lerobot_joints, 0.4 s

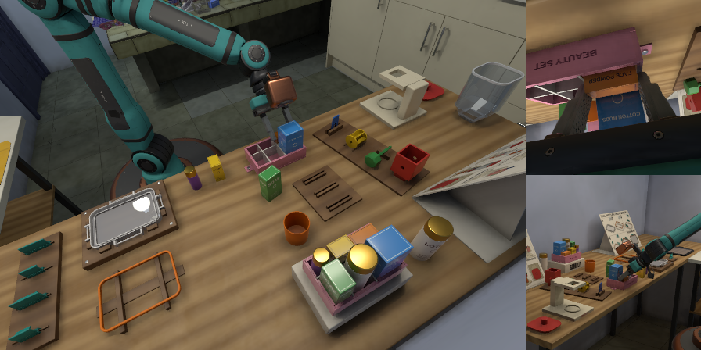R joints -56 -7 125 -51 48 88, 480 399 858, 68 -1 -73, 1 100 0, 54. Camera 1004 114 1361, -61 24 -76, 46 88 -10
{"j1.pos": -56.4, "j2.pos": -7.0, "j3.pos": 124.6, "j4.pos": -50.7, "j5.pos": 48.2, "j6.pos": 87.7, "grip.pos": 49}

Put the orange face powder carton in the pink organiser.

{"j1.pos": -56.4, "j2.pos": -7.0, "j3.pos": 124.6, "j4.pos": -50.6, "j5.pos": 48.2, "j6.pos": 87.6, "grip.pos": 60}
